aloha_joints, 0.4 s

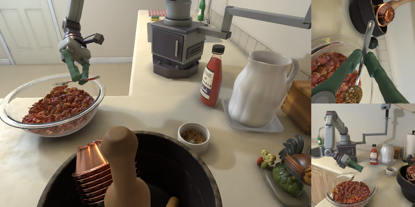R joints 17 61 96 90 63 -27, 516 47 168, 43 80 -42, 69 1 72, 7. Camera 732 530 432, -60 -54 -59, -67 74 1
[0.291, 1.069, 1.672, 1.575, 1.100, -0.479, 0.07]

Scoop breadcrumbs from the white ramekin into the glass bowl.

[0.353, 1.196, 1.663, 1.682, 1.392, -0.727, 0.00]
